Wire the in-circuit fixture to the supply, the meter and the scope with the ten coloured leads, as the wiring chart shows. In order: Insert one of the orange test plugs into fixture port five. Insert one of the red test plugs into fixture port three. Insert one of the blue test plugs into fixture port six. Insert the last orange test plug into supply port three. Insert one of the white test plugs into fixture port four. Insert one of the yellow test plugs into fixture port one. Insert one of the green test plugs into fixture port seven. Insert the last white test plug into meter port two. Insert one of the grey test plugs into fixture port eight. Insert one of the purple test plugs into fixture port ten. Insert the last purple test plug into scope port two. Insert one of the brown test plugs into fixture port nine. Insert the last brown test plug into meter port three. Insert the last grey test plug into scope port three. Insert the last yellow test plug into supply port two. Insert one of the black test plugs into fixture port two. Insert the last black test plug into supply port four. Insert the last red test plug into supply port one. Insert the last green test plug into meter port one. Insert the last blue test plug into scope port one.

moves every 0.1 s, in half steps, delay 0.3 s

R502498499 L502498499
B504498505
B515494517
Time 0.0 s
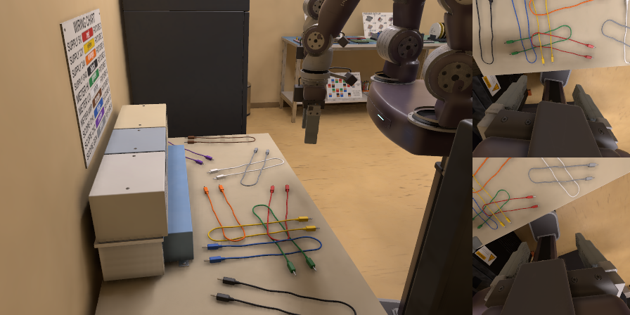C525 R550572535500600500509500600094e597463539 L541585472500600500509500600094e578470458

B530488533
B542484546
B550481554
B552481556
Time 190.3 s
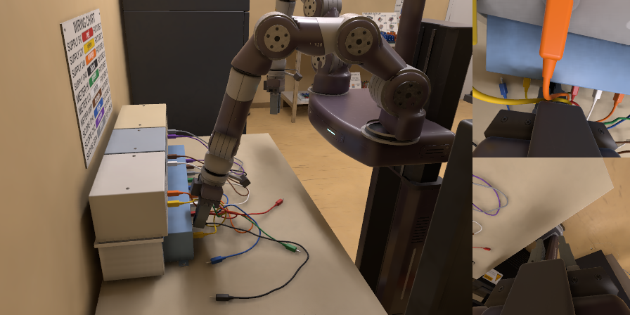C525 R532614599501598482531517593030e542491592 L471642453471596494482500598011e515523456

L498498499
L498498501
hold
hold
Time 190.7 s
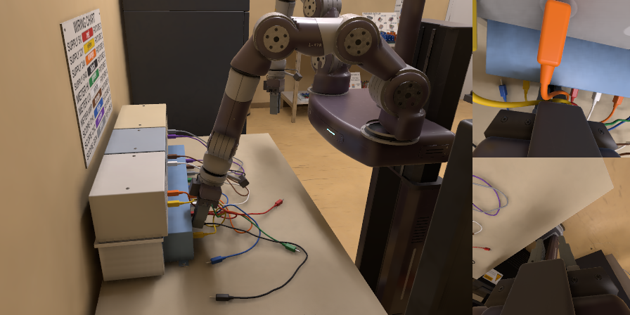C525 R532614599501598482531517593030e542491592 L470642453470595494482500598011e516524457

hold
L499498498501502502519
L501500498
L503500497
hold
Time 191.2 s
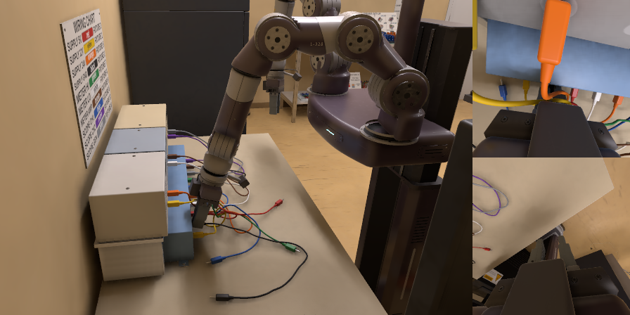C525 R532614599501598482531517593030e542491592 L470642453470595494482501598011e516524457

hold
hold
hold
hold
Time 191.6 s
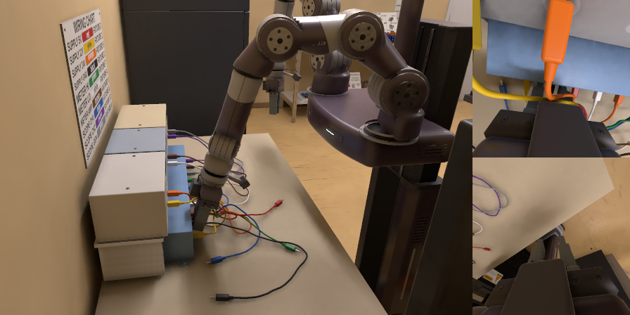C525 R531614599501598482531517593030e542491592 L470642453469595494483500598030e517524456

L506492500
L511482501
L517468501
L523452500
L525434493499502498500
L522422483501504498500
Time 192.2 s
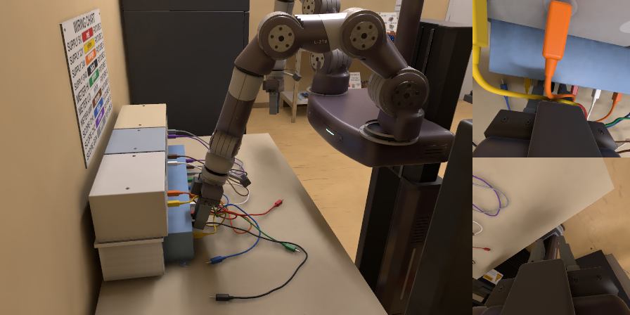C525 R531614599501598482531517593030e542491592 L471639453469595494483500598030e519520456

L519426472502506499500
L516434460500506500500
L520446446499506498500
L524458429499508498500
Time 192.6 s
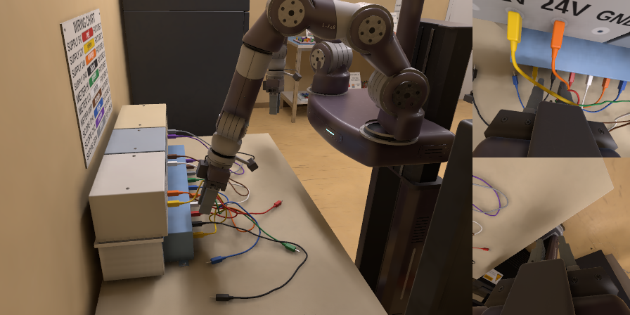C525 R532614599501598482531517593030e542491592 L476624451469595495485500599030e524505454

L525480412499508498500
L528502401499508498500
Re500502500 L530520400500508500500e504516426
L531534402500508500500e501528423
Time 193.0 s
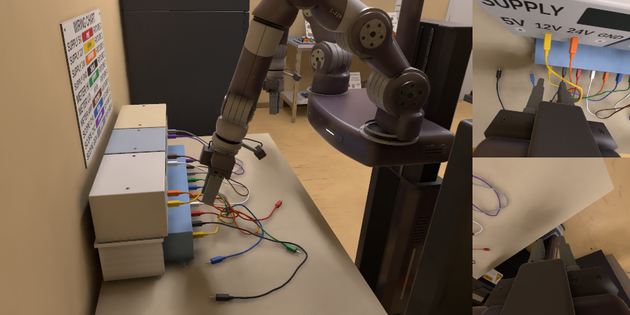C525 R531614599501598482531517593030e542491592 L479614438469595497491500600030e528497444

Re501500498 L528546407500510500500e497538422
L523552412498508501500e496548426
L523560421498506501500e497556432
L518562432499506502500e495558439
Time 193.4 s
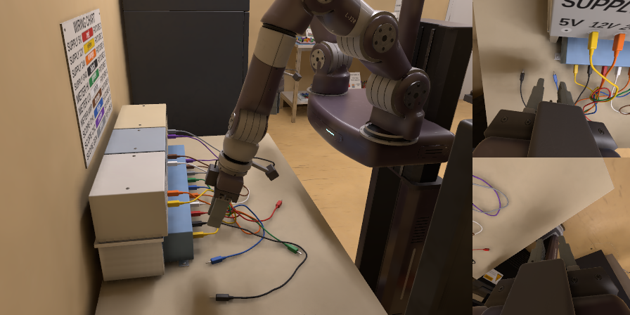C525 R532614599501598482531517593030e542491592 L485619417470595500497499600030e528502428

L514558453498504501500
L506550471498502501500
L502538485
L502524493
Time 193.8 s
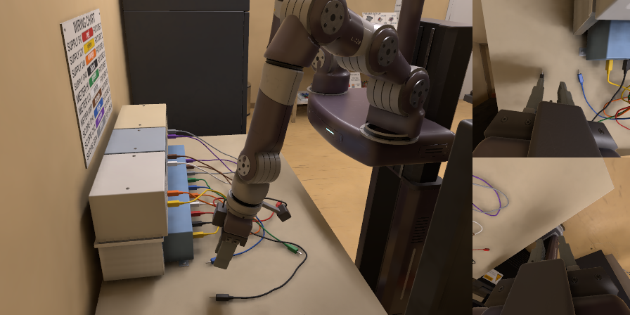C525 R531614598501598482531517593030e542491592 L489631403469595501502499600030e528512417

L501512498
hold
hold
L502498499
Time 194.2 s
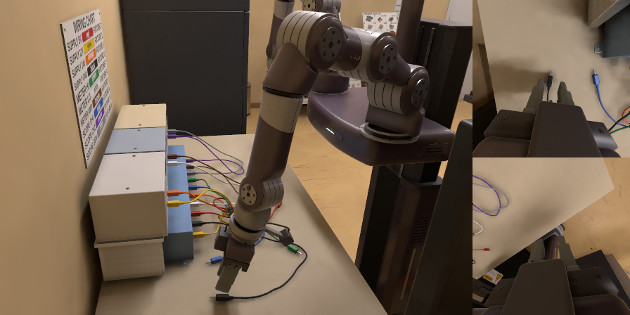C525 R531614598501598482531517593030e542491592 L490640399469595501503500600030e527520412

hold
hold
L502516499500496500500
L502532499500492500500
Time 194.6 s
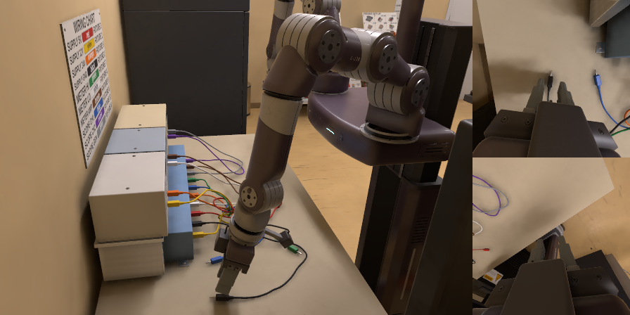C525 R531614598501598482531517593030e542491592 L490641399469595501503500600030e526520412

L502534501
L502524499
L502516499
L502512499
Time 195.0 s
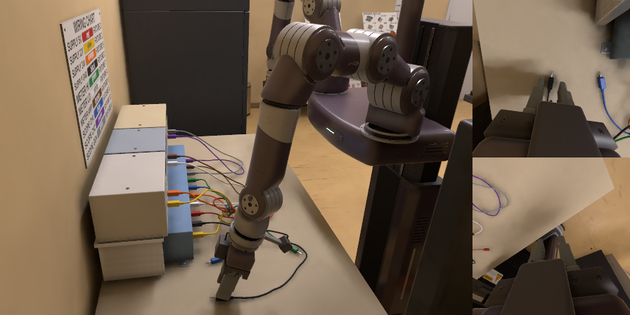C525 R531614598501598482531517593030e542491592 L490646399469595500499500600030e525525412

L502510499
L502508499
hold
hold
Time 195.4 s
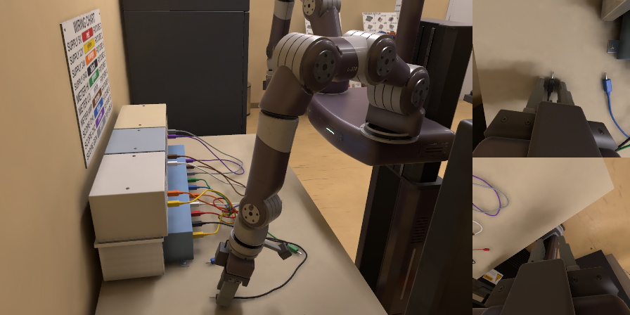C525 R532614598501598482531517593030e542491592 L490650399469595500499500600030e525529412

hold
L502500499500500500470
hold
hold
hold
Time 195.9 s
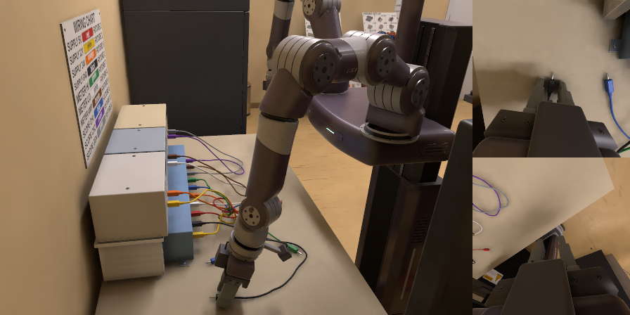C525 R532614599501598482531517593030e542491592 L490650399469595500499500600026e525529412

hold
hold
L501490502
L501480502
L501464502
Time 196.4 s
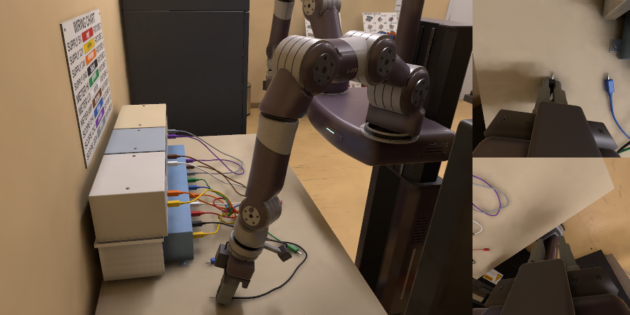C525 R532614598501598482531517593030e542491592 L490650399469595500499500600011e525529412

L502448506
L499434519500498500500
L495428535500496500500
L489424551502496499500
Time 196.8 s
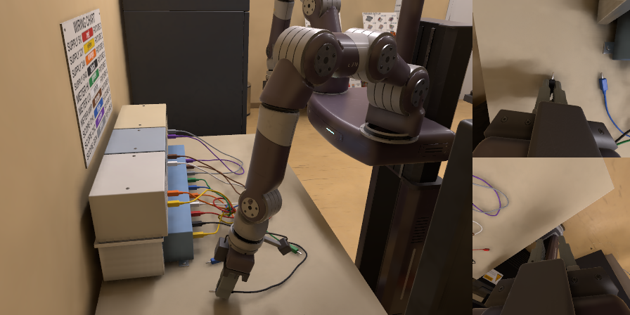C525 R531614598501598482531517593030e542491592 L489644399469595499499500600011e525526412

L487424564501496498500
L485424573501494498500
L486426577501494498500
L489440570501494498500
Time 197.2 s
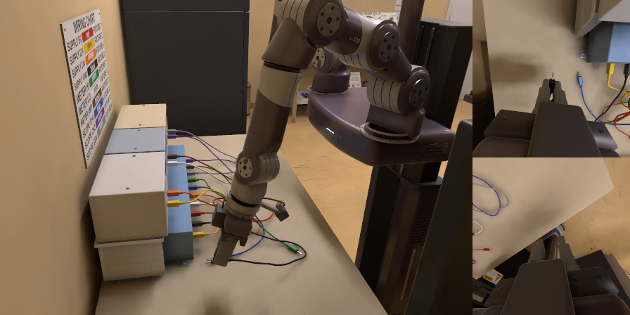C525 R532614599501598482531517593030e542491592 L487626409470595498496500600011e527507423

L490452559
L487456558501496498500
Re500500500 L484464567501494498500e506478552
L477472579501494498500e507488560
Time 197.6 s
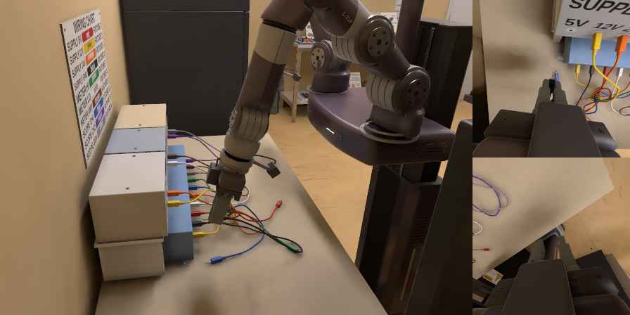C525 R531614599501598482531517593030e542491592 L484614423470595497492501600011e529497434

L477488594502494493500
L467492603500492494500
L463508604499492496500
L462516588500494500500
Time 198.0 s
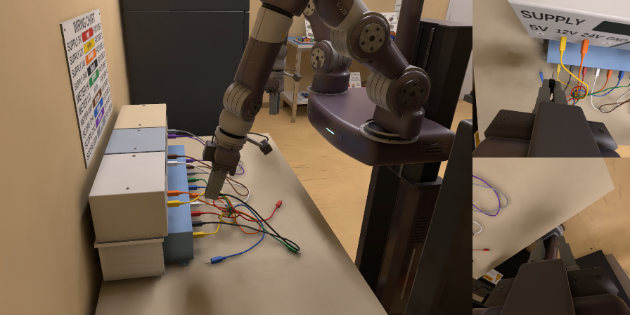C525 R531614599501598482531517594030e542491592 L481608437471596497489499599011e530492444

L464522562502496501500
L460524536502496501500
L460522513
L465518500
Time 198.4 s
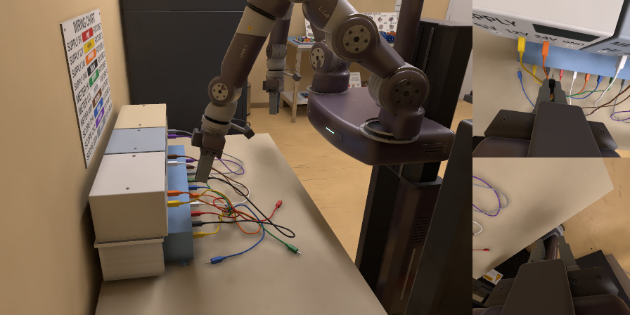C525 R531614599501598482531517593030e542491592 L471611459474596495484501599011e524497460

L476510494
L486502496
hold
hold
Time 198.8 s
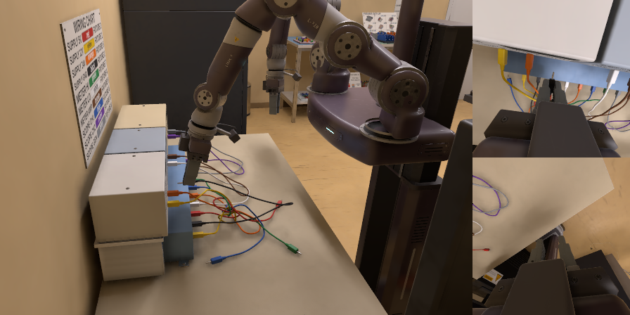C525 R531614599501598482531517593030e542491592 L464615461474596495482500598011e520503461

hold
L501498498
hold
hold
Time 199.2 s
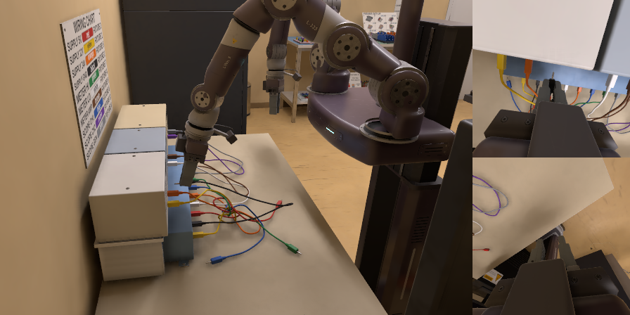C525 R532614599501598482531517593030e542491592 L463615461473596495482500598011e519504461

hold
hold
hold
hold
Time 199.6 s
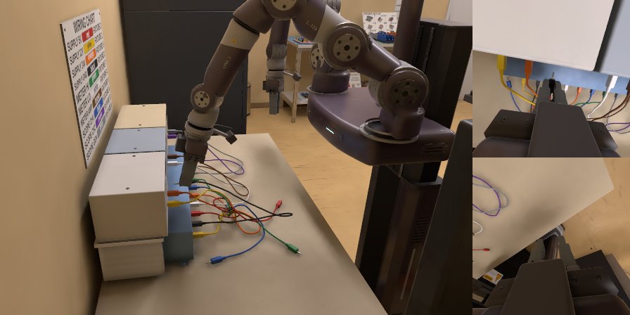C525 R531614599501598482531517593030e542491592 L463615461473596495482500598011e519504461

hold
hold
hold
hold
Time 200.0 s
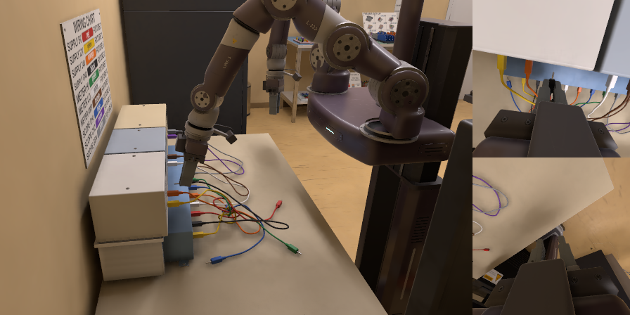C525 R531614599501598482531517593030e542491592 L463615461473596495482500598011e519504461

hold
hold
hold
L498498499499500504500
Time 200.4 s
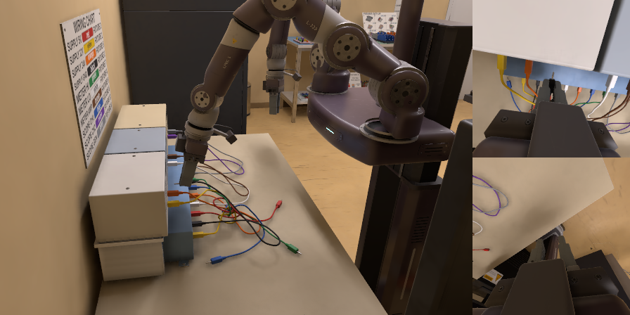C525 R531614599501598482531517593030e542491592 L463615461473596495482500598011e519504461

L491496498498500507500
L489496497
L486498496
L486498496
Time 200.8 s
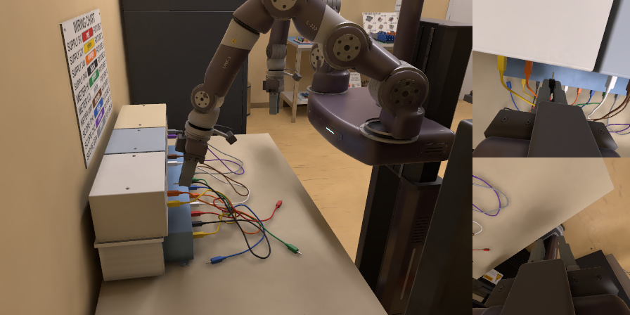C525 R531614599501598482531517593030e542491592 L462615460471596495482500598011e519504461

L486498496
L486498496
L484498496
L482496495
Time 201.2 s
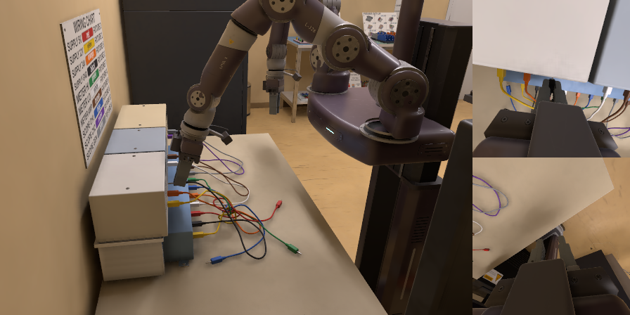C525 R531614599501598482531517593030e542491592 L458615460471596494482500598011e518505461

L477496494
L477496494499500504500
L477498494
L477498494
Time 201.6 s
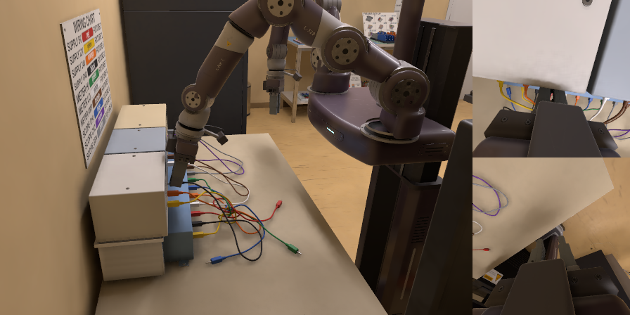C525 R532614599501598482531517593030e542491592 L456615459473596495482501598011e517507460

L486496496
L493496498
L499496498
L502496499
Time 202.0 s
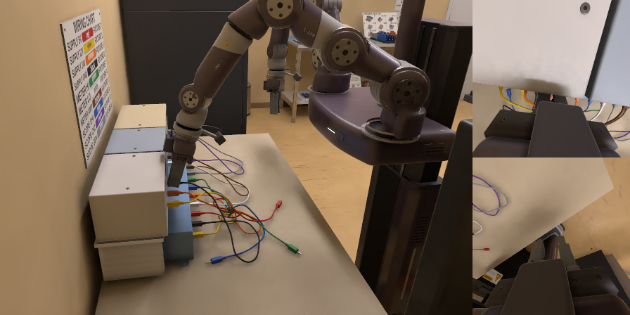C525 R532614599501598482531517593030e542491592 L455615459472596494482501598011e517508460

hold
hold
hold
L501498498501500502519
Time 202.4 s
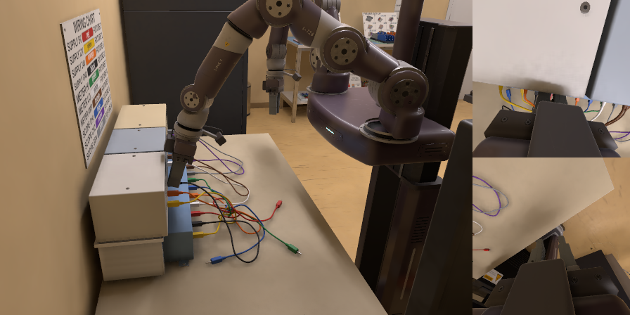C525 R531614599501598482531517593030e542491592 L455615459471595494482501598011e517507460

L503500497
hold
hold
hold
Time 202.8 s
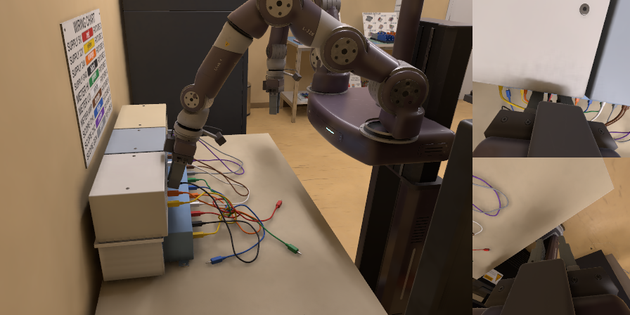C525 R531614599501598482531517593030e542491592 L455615459470595494482500598030e517507460

hold
hold
L506492500
L513486501
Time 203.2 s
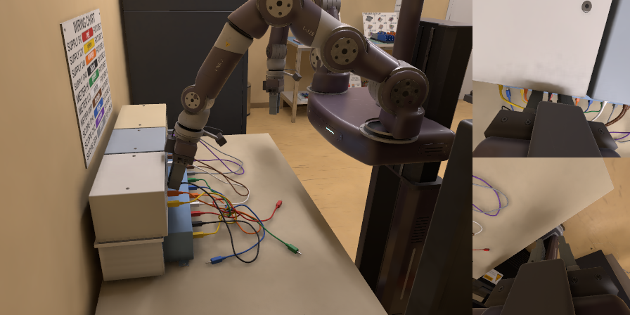C525 R531614599501598482531517593030e542491592 L455615459470595494482500598030e517507460

L526480503499506498500
L540476508499514496500
L556478515498528492500
L570482520495542489500
L584492524494558487500
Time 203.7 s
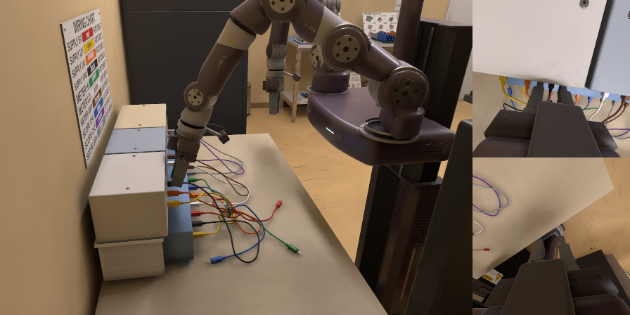C525 R531614599501598482531517593030e542491592 L459612460471595495485501599030e520502460

L592500530496568485500
L594504530498574486500
L594506530501576487500
L592510532501576489500
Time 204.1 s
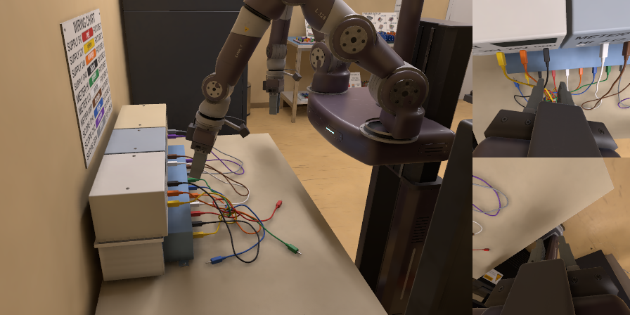C525 R532614599501598482531517593030e542491592 L475610465477597500521505598030e527495462

L589516535504576491500
L583524537506576492500
L580534540509578493500
L576542541511576495500
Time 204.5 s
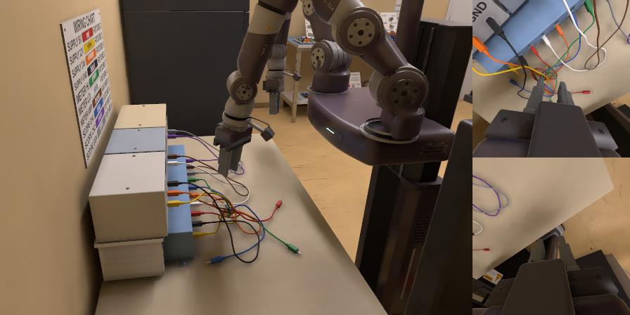C525 R532614599501598482531517593030e542491592 L494612472488599509570502571030e530492463

L575546543514576498500
L573548544515576500500
L570548543515572502500
Re498500501 L560550537516562504500e519556515
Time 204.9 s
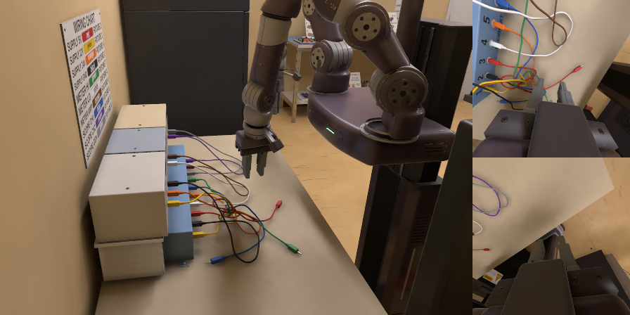C525 R531614599501598482531517593030e542491592 L511620481500598518597496522030e529498467

L550552530515550502500
L533548520511534501500
L519542509507520502500
L509532504
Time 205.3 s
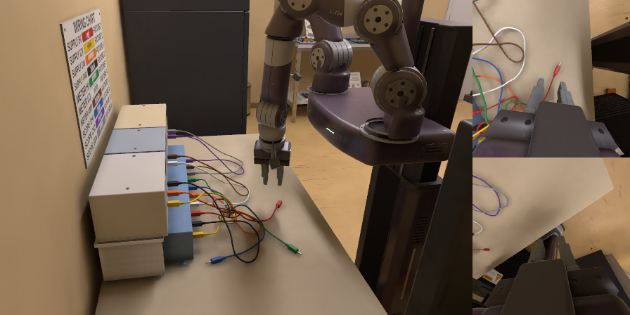C525 R532614599501598482531517593030e542491592 L524631489510596526596498472030e531509471

L504520501
L502510499
Re498500501 Le519508495
hold
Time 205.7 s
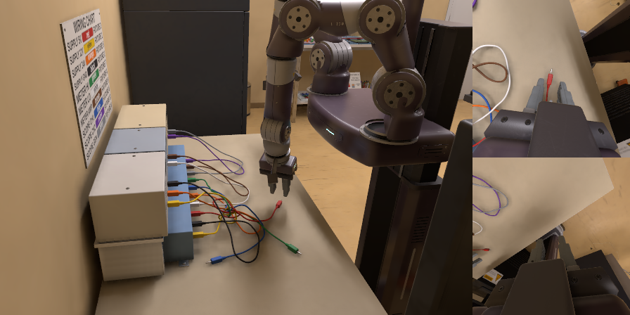C525 R532614599501598482531517593030e542491592 L528640492513595528592500460030e531517472

hold
L501498498
hold
hold
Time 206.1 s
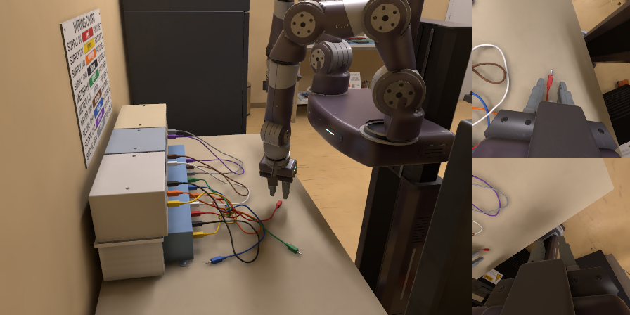C525 R532614599501598482531517593030e542491592 L528640492512595528592500460030e534518471

hold
L500516500500502500500
L499532502
L499532502502502499500
L500524500
L503518497
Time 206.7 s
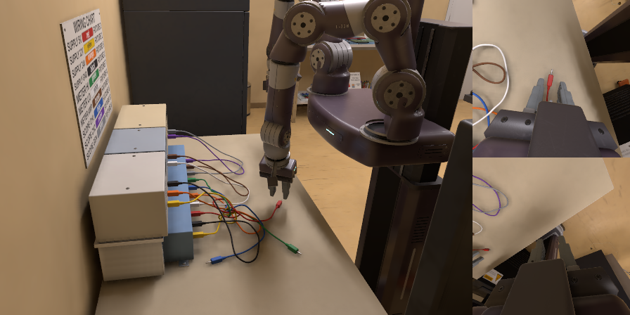C525 R532614599501598482531517593030e542491592 L528643492513595528591500459030e533521472

L501514498
L502510499
L502506499
L499502498
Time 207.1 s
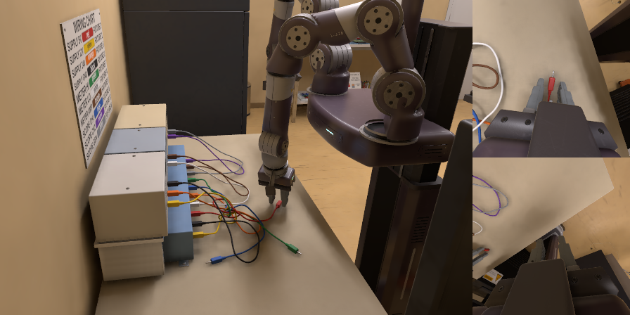C525 R532614599501598482531517593030e542491592 L528648492513595529591500459030e532526472

hold
hold
L502498499501500502470
hold
